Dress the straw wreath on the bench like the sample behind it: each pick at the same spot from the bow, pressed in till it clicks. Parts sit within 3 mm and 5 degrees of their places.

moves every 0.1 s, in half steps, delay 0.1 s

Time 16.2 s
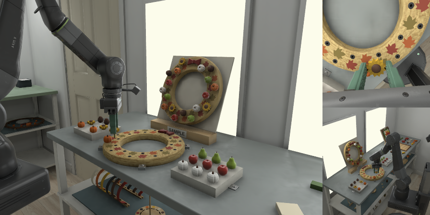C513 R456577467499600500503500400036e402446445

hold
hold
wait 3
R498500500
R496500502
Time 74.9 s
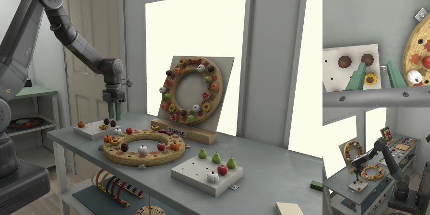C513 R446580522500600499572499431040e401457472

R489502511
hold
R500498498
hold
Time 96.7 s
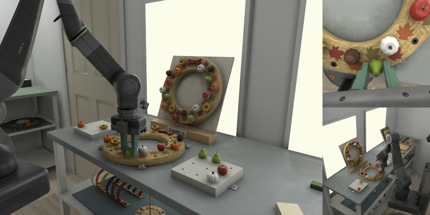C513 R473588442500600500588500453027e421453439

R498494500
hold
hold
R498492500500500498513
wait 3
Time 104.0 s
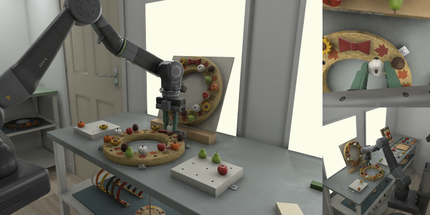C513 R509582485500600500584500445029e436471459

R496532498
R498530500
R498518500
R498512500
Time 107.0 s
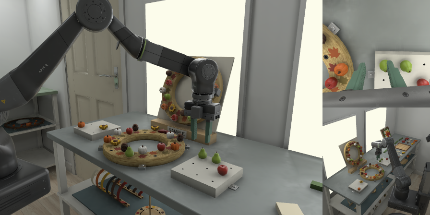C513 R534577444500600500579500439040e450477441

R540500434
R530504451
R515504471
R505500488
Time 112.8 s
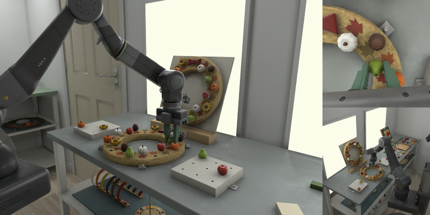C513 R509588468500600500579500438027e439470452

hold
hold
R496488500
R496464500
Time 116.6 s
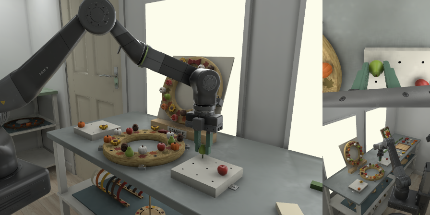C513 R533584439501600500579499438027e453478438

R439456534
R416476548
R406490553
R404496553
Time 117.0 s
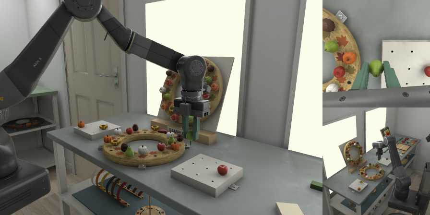C513 R521574446501600500579499438027e442468440

R404498553
R404498553
R404498551
R404498551
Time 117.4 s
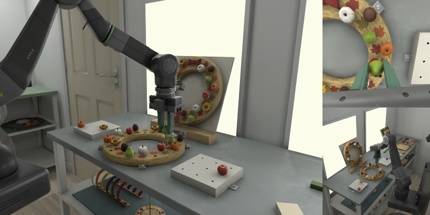C513 R501574458501600500579499438027e428458444

R404498553
R404498553
R404498553
R406500553
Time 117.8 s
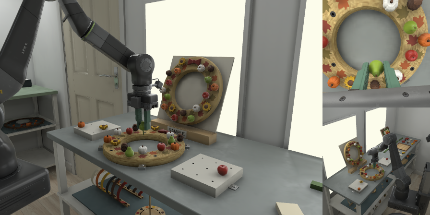C513 R480574470501600500579499438027e415452448

R410504550
R418508545
R441520533
R464528519
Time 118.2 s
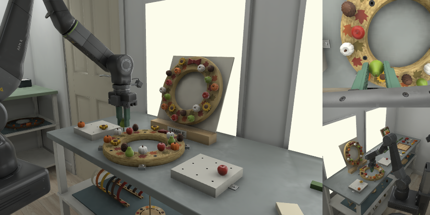C513 R461575481501600500579499438027e405449451

R485520507
hold
hold
hold
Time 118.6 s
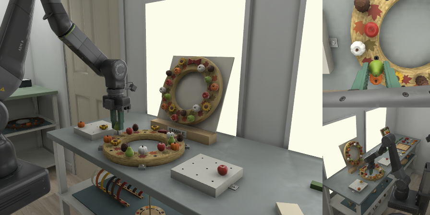C513 R456579483501600500579499438027e404450454

hold
hold
R500500498
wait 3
R498510500
R498522500
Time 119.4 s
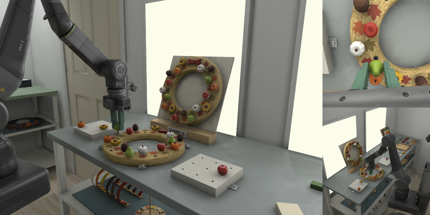C513 R457579483500600500579500438027e405450454

R498530498
R498532498
R498532498
R498528500
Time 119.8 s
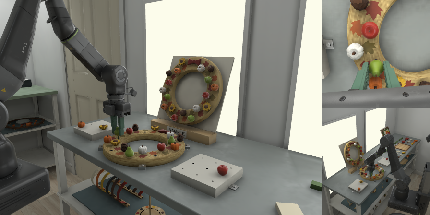C513 R456586483500600500579500438027e408452457

R498520500
R498512498
R498504498
R498494498
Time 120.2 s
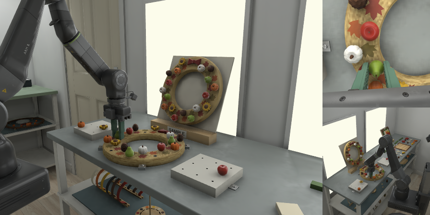C513 R456589483500600500579500438027e410454459

R498492498
hold
hold
R498492498500500500513
hold
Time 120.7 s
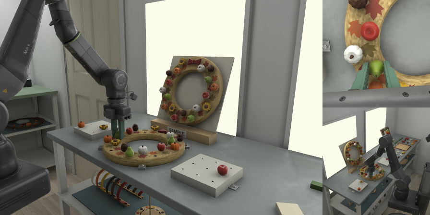C513 R456589483500600500579500438027e409454459

hold
hold
R500488500
R500466500
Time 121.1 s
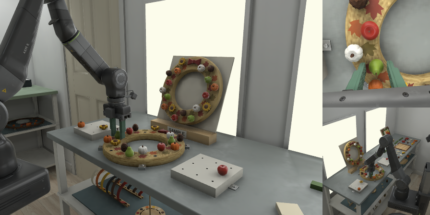C513 R456587483500600500579500438040e409453458

R488454505500504500500
R472456519500512500500
R451470536500518500500
R432486552500520500500
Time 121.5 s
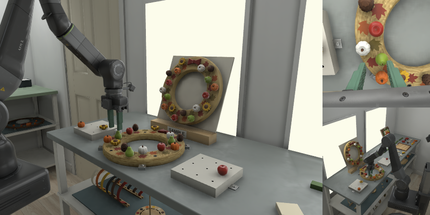C513 R453579486500600500575500434040e403450454

R423496561500520500500
R421498563500518500500
R419498561500518500500
R419500561500518502500
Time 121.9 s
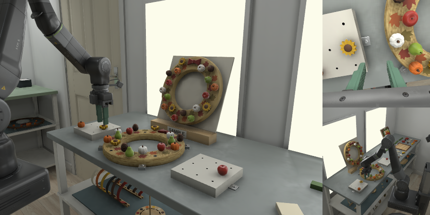C513 R436578500501600499564499423040e394448458

R421500563502518502500
R421500563502520500500
R423500559500520500500
R427502557500518502500
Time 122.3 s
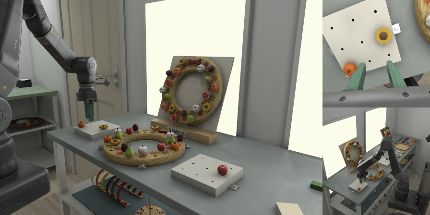C513 R419578514501600499552499415040e386449463

R440508548502514502500
R459518532
R477518516
hold
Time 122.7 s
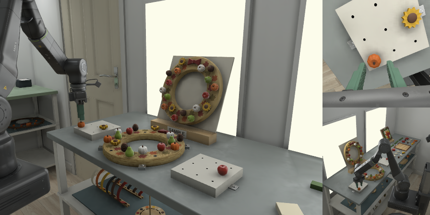C513 R407581523500600500545499411040e380451469

hold
R500498498
hold
R500512498
R502536498
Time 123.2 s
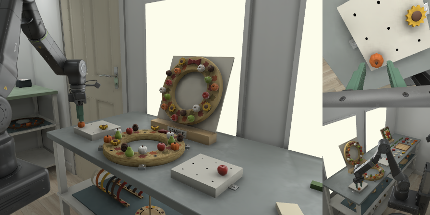C513 R407581524500600500545500411040e380452470

R502542498
R500526498
R500508498
hold
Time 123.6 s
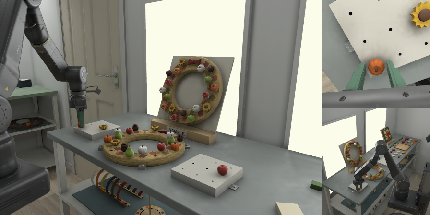C513 R407588524500600500545500411040e381455475

hold
R500498498500500500478
hold
hold
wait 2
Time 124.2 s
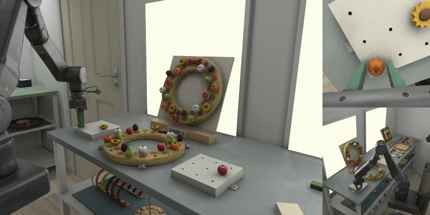C513 R407588523500600500545500411039e381455475

hold
R500496498500500500490
R500476498500500500490
R502452498
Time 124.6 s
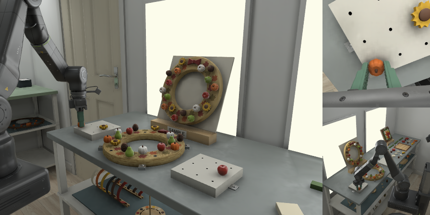C513 R407588523500600500545500411029e381455475

R516438495
R535438489
R566456480
R592478474
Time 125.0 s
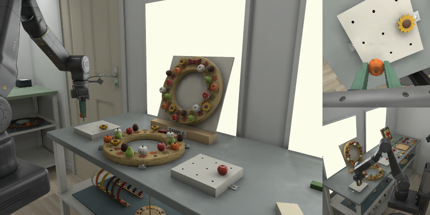C513 R412575522500600500545500411029e381450467

R604492471
R604498471
R604500471
R604500471
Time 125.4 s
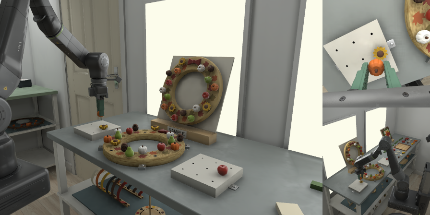C513 R435574516499600500545500411029e391450465

R604498469
R604498471
R604500471
R602500471
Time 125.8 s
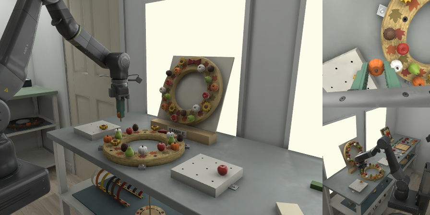C513 R458574510499600500545500411029e403454465

R598504471
R590510474
R565522482
R535528489
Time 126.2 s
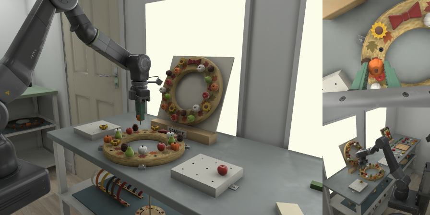C513 R479576504499600500545500411029e416460465

R512520495
hold
hold
R498498500
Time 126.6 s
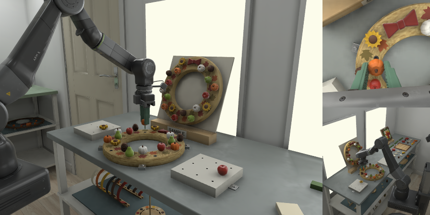C513 R482579503500600500545500411029e420463466

R498500500
R498508500
R498518500
R500528500
R498530498
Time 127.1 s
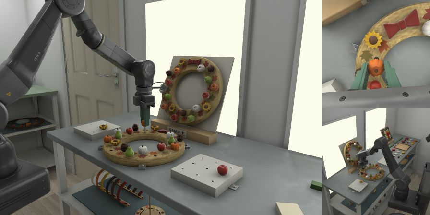C513 R482582503500600500545500411029e421464467

R498530498
R498530498
R498520500
R500512500
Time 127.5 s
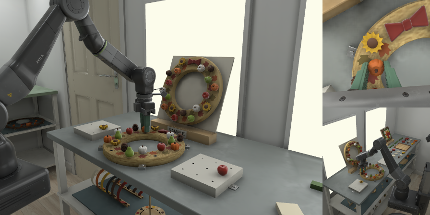C513 R482588503500600500545500411029e423466469

R500504500
R500496500
R498494500
hold
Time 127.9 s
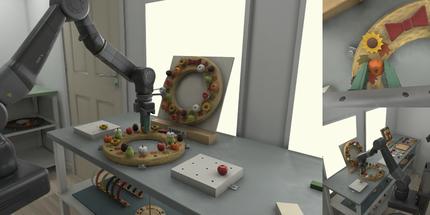C513 R482588503500600500545500411029e423466469

hold
R500494500500502500511
hold
hold
hold
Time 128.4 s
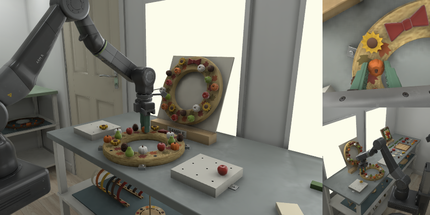C513 R482588503500600500545500411039e423466469

hold
hold
R498486498
R498464498
R484456501500500500507
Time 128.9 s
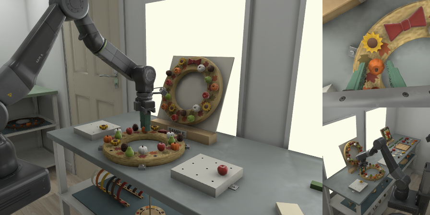C513 R482585503500600500545500411040e423466469

R461470508500502500500
R437486516500504500500
R419494519500504500500
R412496522500504500500
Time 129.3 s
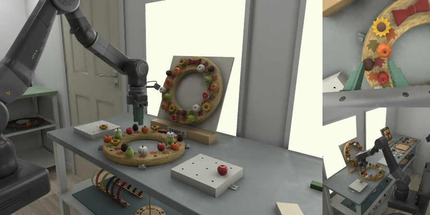C513 R473580506500600500543500410047e416461467

R407498520500506500500
R407500520
R407498520500504500500
R411500520500504500500
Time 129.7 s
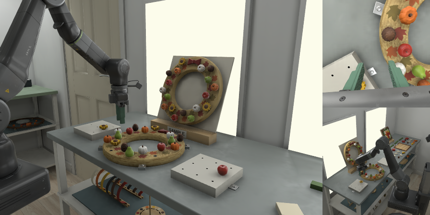C513 R453580511500600500540500408047e405456467

R417504519500504500500
R433510516500504502500
R455516510
R476516504
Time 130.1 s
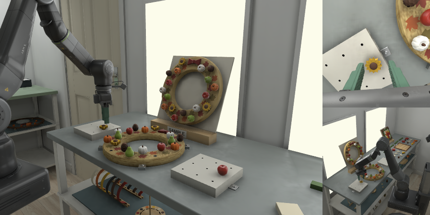C513 R436581515500600499537499407047e396454469

R490508499
hold
hold
R500514500
R500528498
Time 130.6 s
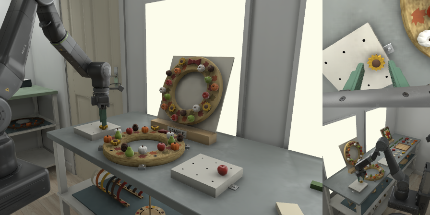C513 R434583515500600499537500407047e395454470

R500526498
R500512498
R498504498
hold
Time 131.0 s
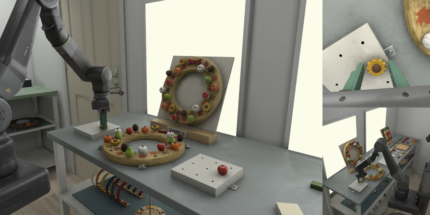C513 R435588515500600500537500407047e397456473

hold
R500498498500500500479
hold
hold
hold
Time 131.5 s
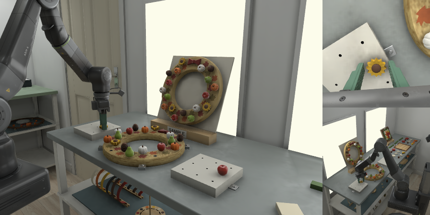C513 R435588515500600499537500407037e397456473

R500496498500500500490
R500476498500500500490
R500452498
R503434494
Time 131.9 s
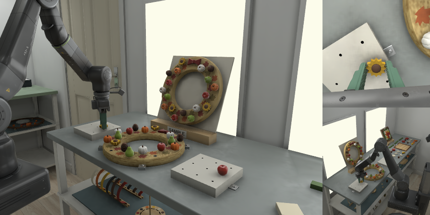C513 R435586515500600499537499407036e396456472

R513432483
R534446457
R554466433
R565486420
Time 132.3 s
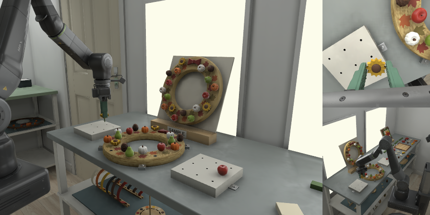C513 R438573510500600500537500407036e394450462

R565496418500500498500
R565498418
R567498418
R567500418
